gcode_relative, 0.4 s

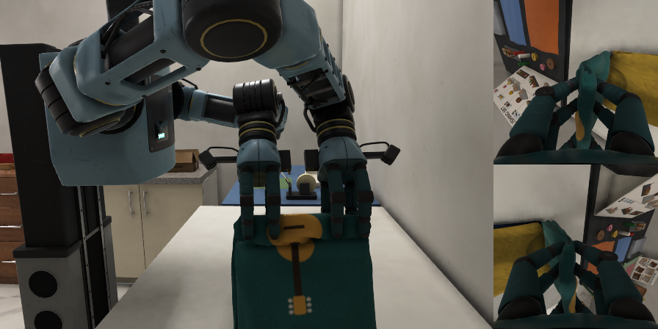R 442 -257 998, 2 -58 -81, 2 -81 58, 5, tips 18 -20 129, 19 0 131, -19 -3 129, -19 -24 130. L 318 -262 998, 2 -58 -81, -2 81 -58, 5, tips 18 25 129, 19 4 129, -19 4 129, -19 25 130. Base. Camera 320 -741 1173, -4 99 -17, 100 4 -3

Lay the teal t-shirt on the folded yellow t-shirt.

T1 G91 G1 X-0.6 Y26.7 Z-10.1 A-0.6 B0.2 C0.0 S0.0
T2 G91 G1 X-0.2 Y27.2 Z-9.5 A-0.7 B0.0 C0.1 S0.0
